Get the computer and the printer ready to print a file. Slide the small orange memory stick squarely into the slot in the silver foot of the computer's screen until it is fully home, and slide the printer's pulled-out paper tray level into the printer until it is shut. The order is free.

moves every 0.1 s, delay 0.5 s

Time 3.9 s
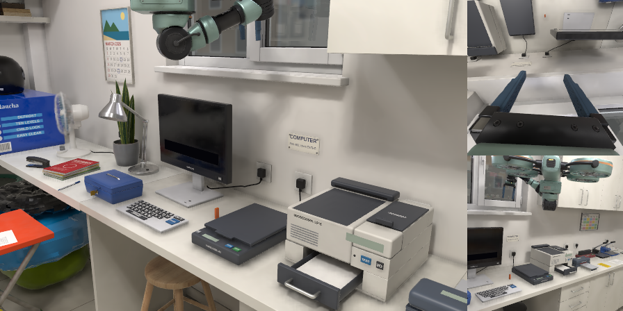C516 R519496658507599510438496579080e524470586

hold
R500502500
R500506500e500506500
R500512500e500512500
R500517500e500517500
R500521500e501520500
R500523500e501521499
R500523500e501521499
R500521500e500521500
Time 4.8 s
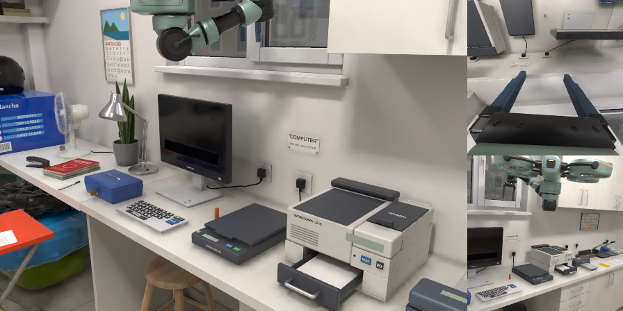C516 R519499658507599510438496579080e524473586

R500520500e500520500
R500518500e499519500
R500520500e500521500
R500520500e500521500
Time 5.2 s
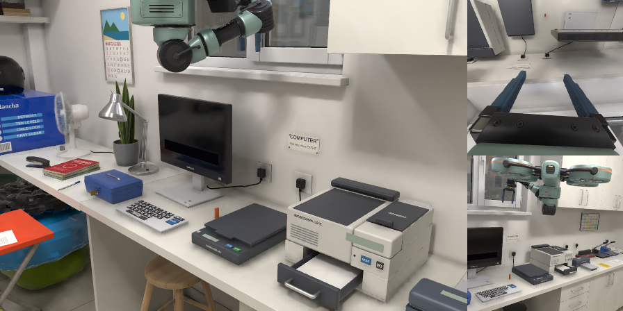C516 R519508658507599510438496578080e524480585

R500520500e500520500
R500520500e500520500
R500521500e500520500
R500520500e500520500
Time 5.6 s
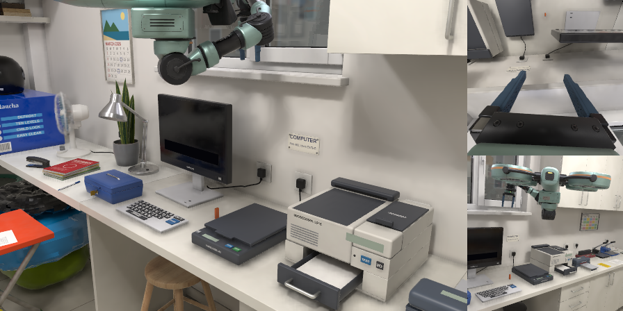C516 R519518658507599510438496579080e524491585

R500520500e500520500
R500519500e500520500
R500519500e500519500
R500518500e500519500
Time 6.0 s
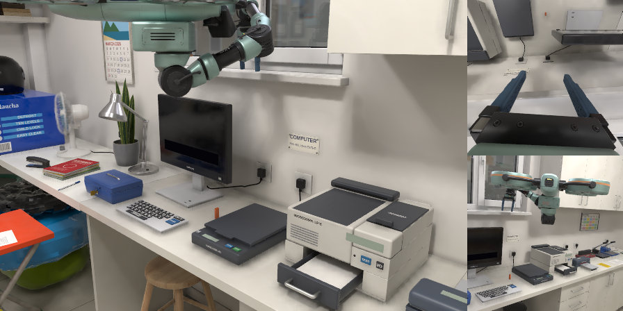C516 R519527658507599510438496578080e524500585

R500517500e499518501
R500513500e498516501
R500507500e498509501
hold
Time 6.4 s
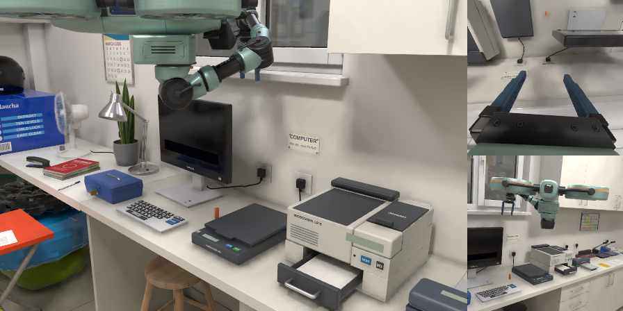C516 R519536658507599510438496578080e524509585

hold
hold
hold
hold
